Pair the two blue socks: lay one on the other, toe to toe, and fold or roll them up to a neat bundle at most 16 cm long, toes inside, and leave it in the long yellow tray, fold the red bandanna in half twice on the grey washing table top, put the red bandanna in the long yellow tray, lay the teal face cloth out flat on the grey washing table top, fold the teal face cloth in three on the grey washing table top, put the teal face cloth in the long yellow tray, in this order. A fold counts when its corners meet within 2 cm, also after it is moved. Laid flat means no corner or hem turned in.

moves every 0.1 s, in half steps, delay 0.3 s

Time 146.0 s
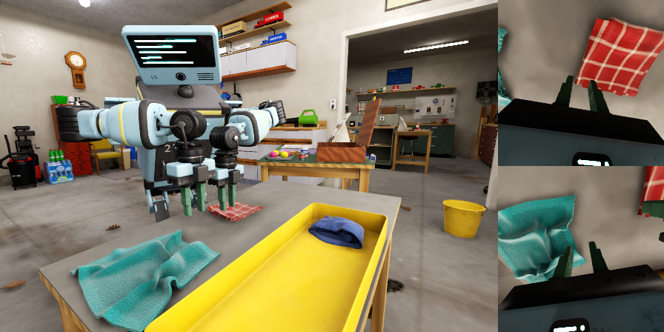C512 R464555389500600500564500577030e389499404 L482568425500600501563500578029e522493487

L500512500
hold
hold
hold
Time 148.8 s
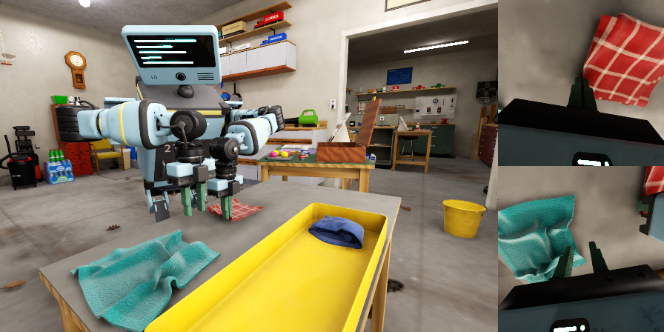C512 R464555389500600500564500577030e389499404 L481575424500600501563500578002e521498486

L515494506500490500500
L517498506500488500500
L520502505500488500500
L520504505500488500500
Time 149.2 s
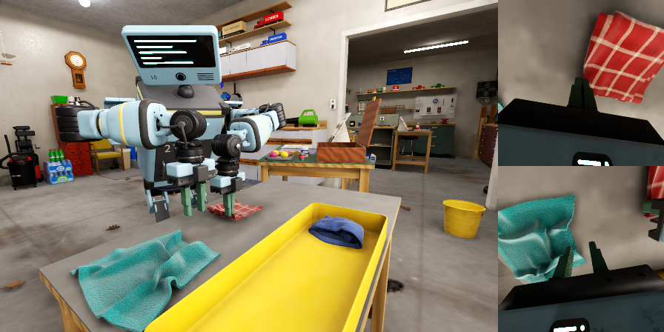C512 R464555389500600500564500577030e389499404 L484573425500600500559500580002e522495487

L513508506500492500500
L510510503500494500500
hold
L502502500
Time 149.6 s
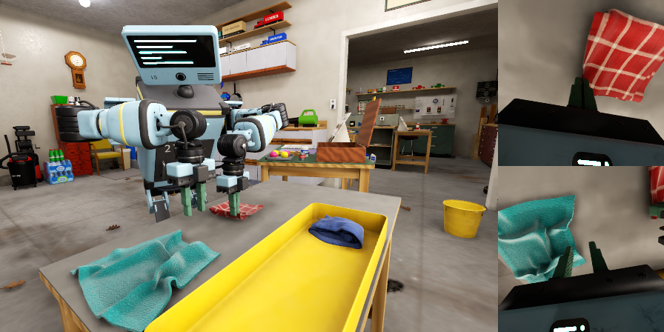C512 R464555389500600500564500577030e389499404 L487573426500600500552500585002e525495489

L500502500
hold
R500500500500498500500 L500500500
hold
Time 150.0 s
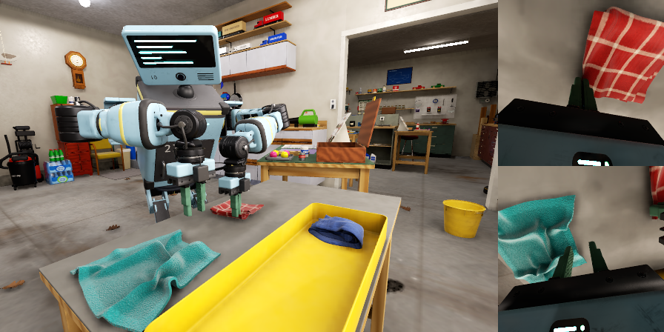C512 R464555389500600500564500577030e389499404 L488574427500600500551500586002e526496490

hold
L498492502500496500500
L497484506500490500500
L492472511500482500500
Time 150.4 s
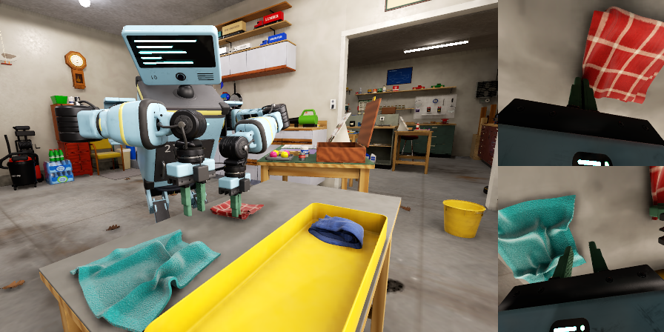C512 R464555389500600500563500577030e389499404 L488574427500600500551500586002e526496490

L487462518500474500500
L484456526502464500500e509466509
L481456532502456500500e509460511
L479458537500452500500
